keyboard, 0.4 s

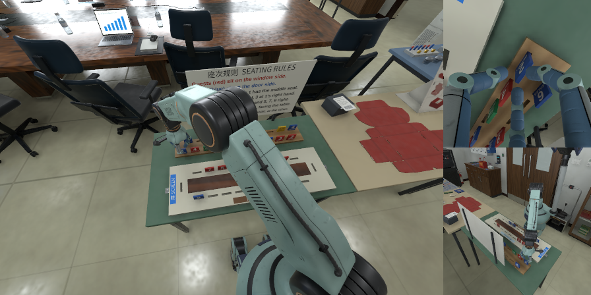R -198 658 432, 0 100 -2, -16 2 99, 28, tips 0 -22 146, 19 11 146, -18 11 146. Base. Camera 719, 0 83 55, 100 0 0

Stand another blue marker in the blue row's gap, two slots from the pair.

> a4 w10 x1
